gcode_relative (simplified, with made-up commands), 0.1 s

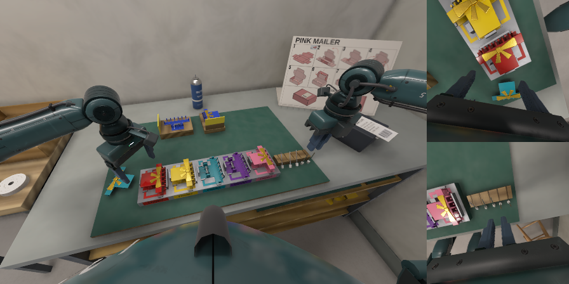R 438 -308 956, 0 0 -100, 23 -97 0, 14. L 386 219 923, 0 -1 -100, -88 48 0, 89. Base. Head 0 46. Camera 110 0 1310, 70 0 -72, 0 -100 0

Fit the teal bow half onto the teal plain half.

T2 G91 G1 X-2.2 Y21.1 Z-6.2 A0.1 B0.1 C5.1 S106.5
